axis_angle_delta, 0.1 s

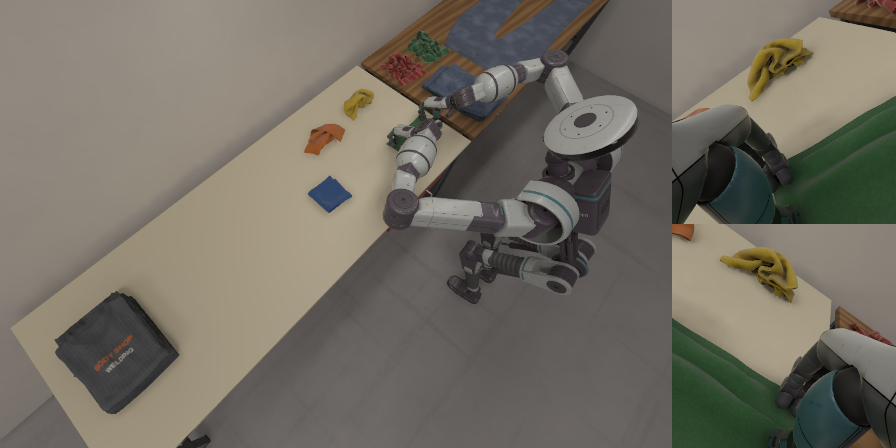R 742 -145 825, 3 0 -100, 100 0 3, 24, tips 21 37 153, 29 81 154, 6 81 154. L 743 81 825, 3 0 -100, -100 0 -3, 25, tips 21 -36 153, 30 -81 154, 6 -82 154. Base. Camera 270 1105 2178, 27 -33 -90, -74 -68 2

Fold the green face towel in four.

right position: 0.4 0.0 -0.4; rotation: -0.69 0.67 -0.28 0.1; gripper: 4.3; thumb: 0.0 -1.3 0.0; index: 0.0 0.9 0.0; middle: 0.0 0.9 0.0
left position: 0.3 0.0 -0.5; rotation: 0.43 0.79 0.45 0.2; gripper: 4.8; thumb: 0.1 1.5 0.0; index: 0.0 -1.3 0.0; middle: 0.0 -0.9 0.0
base: 0.0 0.0 0.0
